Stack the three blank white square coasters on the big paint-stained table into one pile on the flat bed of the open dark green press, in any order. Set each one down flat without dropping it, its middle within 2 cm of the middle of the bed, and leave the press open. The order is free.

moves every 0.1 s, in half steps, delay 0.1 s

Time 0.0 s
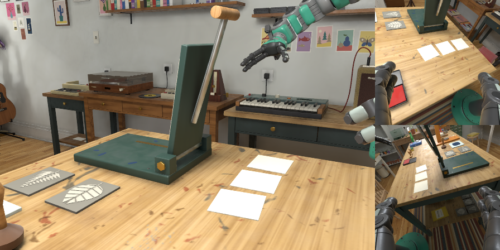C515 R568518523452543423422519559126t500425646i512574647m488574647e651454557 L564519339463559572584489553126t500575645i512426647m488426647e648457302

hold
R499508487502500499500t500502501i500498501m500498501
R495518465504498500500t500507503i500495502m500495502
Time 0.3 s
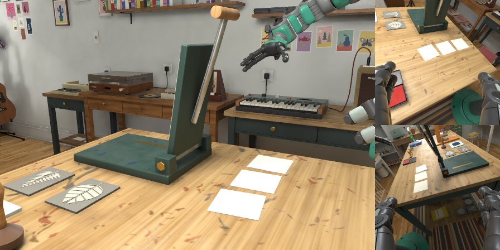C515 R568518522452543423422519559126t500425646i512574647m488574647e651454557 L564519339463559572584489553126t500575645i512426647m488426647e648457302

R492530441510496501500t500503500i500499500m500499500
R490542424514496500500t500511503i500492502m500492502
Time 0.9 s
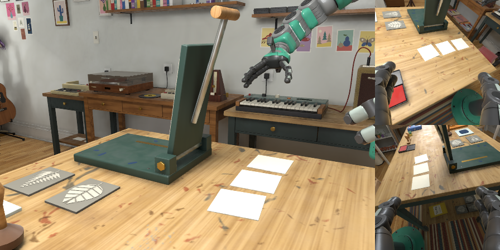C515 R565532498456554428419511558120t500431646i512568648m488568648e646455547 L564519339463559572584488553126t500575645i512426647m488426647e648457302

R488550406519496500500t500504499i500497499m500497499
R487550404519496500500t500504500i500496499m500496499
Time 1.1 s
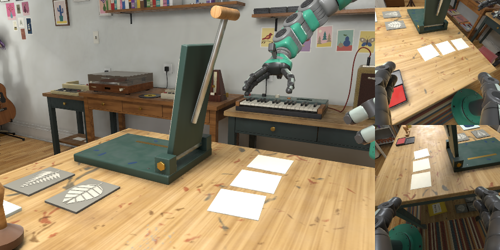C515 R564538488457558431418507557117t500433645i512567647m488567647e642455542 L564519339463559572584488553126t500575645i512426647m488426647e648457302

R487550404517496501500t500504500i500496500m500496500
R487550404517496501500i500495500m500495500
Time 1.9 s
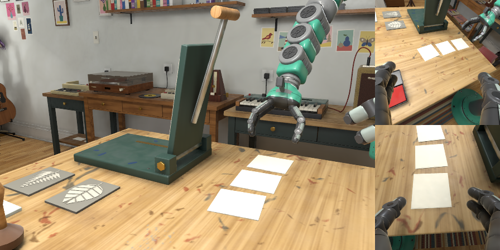C515 R558560448462574444414494551097t500441645i512555647m488555647e618461516 L564519339463559572584489553126t500575645i512426647m488426647e648457302

R495518465507500503500t500504500
Rt500502500i500498500m500498500
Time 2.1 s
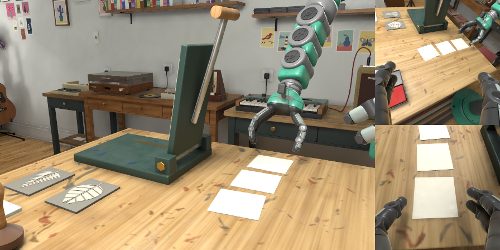C515 R558563443462575446414492550094t500443645i512554647m488554647e613462510 L564519339463559572584489553126t500575645i512426647m488426647e648457302

Rt500508501i500492501m500492501
Rt500502500i500499500m500499500
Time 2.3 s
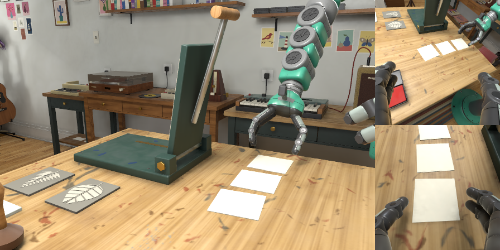C515 R557564442461576447414491550091t500444645i512553647m488553647e612463509 L564519339463559572584489553126t500575645i512426647m488426647e648457302

hold
R496510493i500503500m500503500
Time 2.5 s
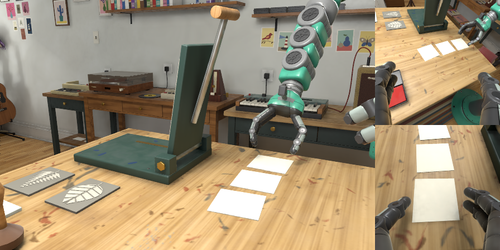C515 R557564442461576447414491550085t500447646i512550647m488550647e612463509 L564519339463559572584489553126t500575645i512426647m488426647e648457302

R492528484i500502500m500502500
R492536484
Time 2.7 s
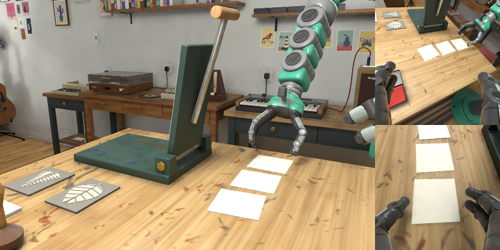C515 R557565441461575447414491550089t500446646i512552647m488552647e611464509 L564519339463559572584489553126t500575645i512426647m488426647e648457302

R494534490
R497522495
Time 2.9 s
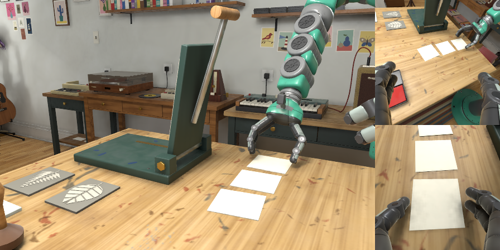C515 R556569439461576447414491550089t500446645i512552647m488552647e608468509 L564519339463559572584489553126t500575645i512426647m488426647e648457302

hold
R501502502502500499500
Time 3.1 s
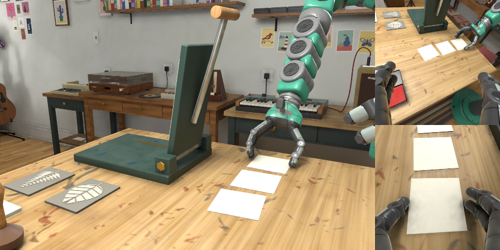C515 R556571439461575447414491550089t500447645i512553647m488553647e606471510 L564519339463559572584489553126t500575645i512426647m488426647e648457302

hold
R500502500t500501500
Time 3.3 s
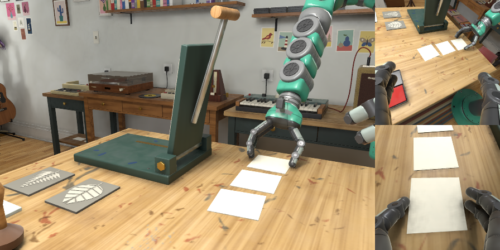C515 R556571439462576447414491550089t500446645i512553647m488553647e606471509 L564519339463559572584489553126t500575645i512426647m488426647e648457302

Rt500507500i500494500m500494500
Rt500513500i500489500m500489500
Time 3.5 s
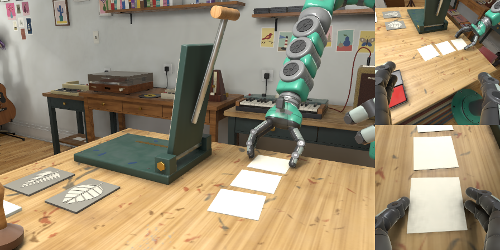C515 R556571439462576447414492550089t500446645i512552647m488552647e606470509 L564519339463559572584489553126t500575645i512426647m488426647e648457302

R500502500i500488500m500488500
Ri500495500m500495500
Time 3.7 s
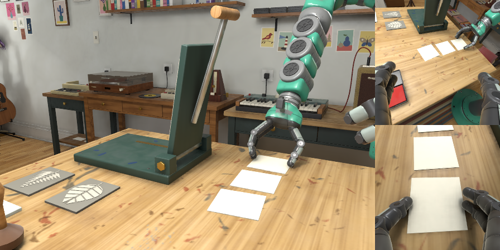C515 R556571439462576447414492550075t500453645i512545647m488545647e606470509 L564519339463559572584489553126t500575645i512426647m488426647e648457302

Rt500496500i500495500m500500499
Rt500497500i500498500m500498500
Rt500503500i500495499m500494499
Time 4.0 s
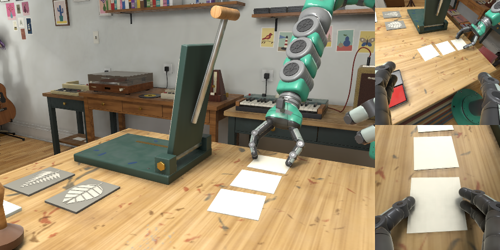C515 R556571439462576447414492550070t500455645i512541647m488544646e606470509 L564519339463559572584489553126t500575645i512426647m488426647e648457302

Rt500512499i500488498m500487499
Rt500513499m500486499
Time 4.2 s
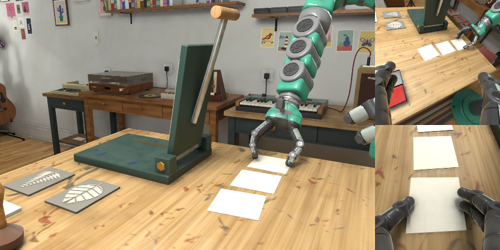C515 R556571439462576447414491550069t500454645i512538646m488543646e606470509 L564519339463559572584488553126t500575645i512426647m488426647e648457302

hold
Ri500497500
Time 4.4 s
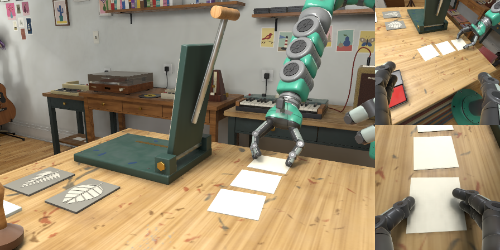C515 R556571439462576447414491550064t500455645i512530645m488544647e606470509 L564519339463559572584489553126t500575645i512426647m488426647e648457302

hold
hold
R498488501
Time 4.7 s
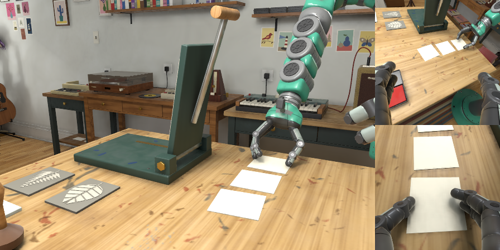C515 R556571439462576447414491550064t500455645i512528645m488544647e606470509 L564519339463559572584489553126t500575645i512426647m488426647e648457302

R499466503
R496448519
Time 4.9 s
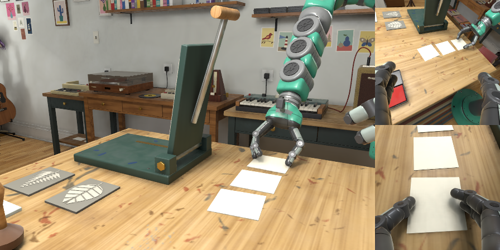C515 R556570439462576448414491550063t500456645i512528645m488544647e607469509 L564519339463559572584488553126t500575645i512426647m488426647e648457302

R490440544
R482442566
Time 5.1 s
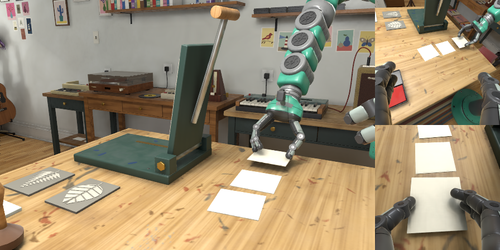C515 R555565440462576448414491550063t500456645i512528645m488544647e610464507 L564519339463559572584488553126t500575645i512426647m488426647e648457302

R473452581
R458464583
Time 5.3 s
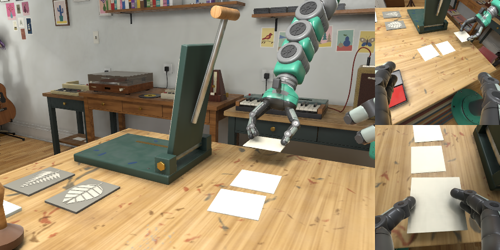C515 R554558447461576448414491550063t500456645i512528645m488544647e614457508 L564519339463559572584488553126t500575645i512426647m488426647e648457302

R438474579e478484521
R427484572e458496517
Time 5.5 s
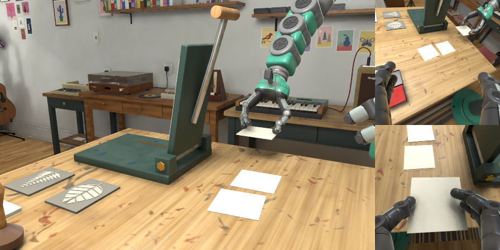C515 R549554457461576448414491550063t500456645i512528645m488544647e615454511 L564519339463559572584489553126t500575645i512426647m488426647e648457302

R417490566e448506518
R413494561e443514519
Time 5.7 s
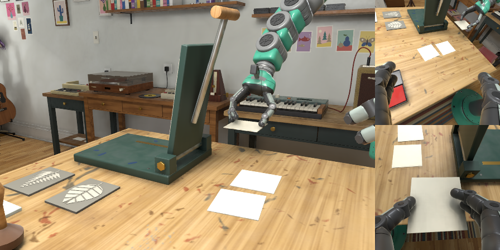C515 R541552465462576447414492550063t500456645i512528645m488544647e610453513 L564519339463559572584489553126t500575645i512426647m488426647e648457302

R410498559e440520517
R407500551499502503500e435524513
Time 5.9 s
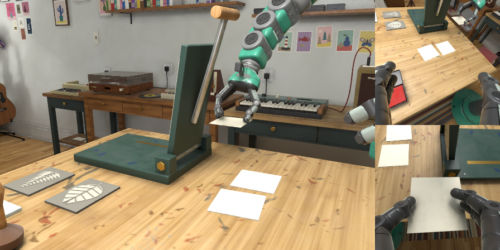C515 R532551471463576447414492550063t500456645i512528645m488544647e604455515 L564519339463559572584489553126t500575645i512426647m488426647e648457302

R403504544
R399506528
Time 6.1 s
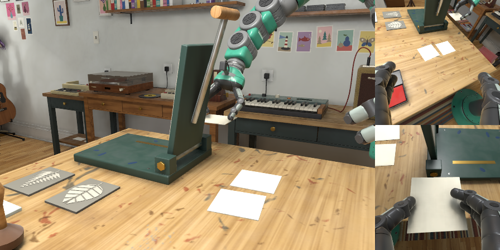C515 R522551477463576447414492550063t500456645i512528645m488544647e596457516 L564519339463559572584489553126t500575645i512426647m488426647e648457302

R397508513
R398508488
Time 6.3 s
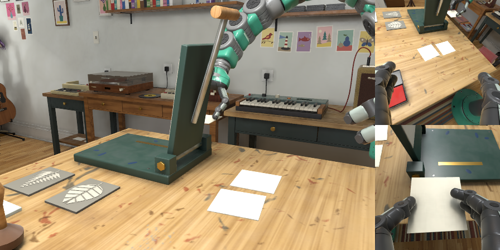C515 R511552481463576447414492550063t500456645i512528645m488544647e588461516 L564519339463559572584489553126t500575645i512426647m488426647e648457302

R405514465
R413516441
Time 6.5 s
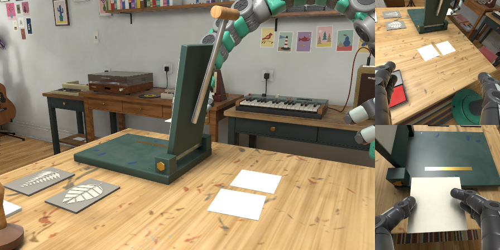C515 R500552480463576447413492550063t500456645i512528645m488544647e579465513 L564519339463559572584489553126t500575645i512426647m488426647e648457302

R426518426
R434516417
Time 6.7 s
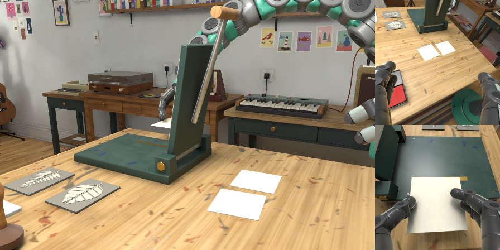C515 R491554474463576447413493549063t500456645i512528645m488544647e571469508 L564519339463559572584489553126t500575645i512426647m488426647e648457302

R439518413
R446520425
